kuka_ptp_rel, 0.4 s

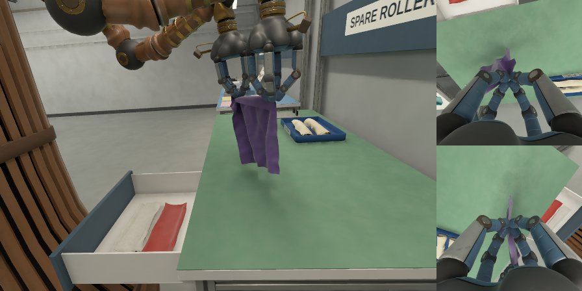R joints -23 37 6 69 -6 -105 -144, 759 -8 1097, 2 -4 -100, -95 32 -3, 3, tips 0 -11 177, 11 1 176, 2 12 177, -11 -2 176. L joints 26 21 -45 100 14 -106 -31, 671 145 1091, 14 -2 -99, -59 80 -10, 6, tips 0 14 177, 12 -1 177, 0 -12 177, -10 1 176. Torso joints 669. Base. Camera 660 -610 1186, -9 93 -34, 100 7 -7

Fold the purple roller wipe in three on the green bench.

R: PTP_REL {A1 -0.09, A2 -0.06, A3 0.19, A4 -0.46, A5 -0.10, A6 0.53, A7 -0.03}
R: GRIP(0.0)
L: PTP_REL {A1 -0.04, A2 -0.32, A3 0.03, A4 -0.44, A5 -0.28, A6 0.63, A7 -0.19}
L: GRIP(0.0)
SET_torso({t1 30.8})
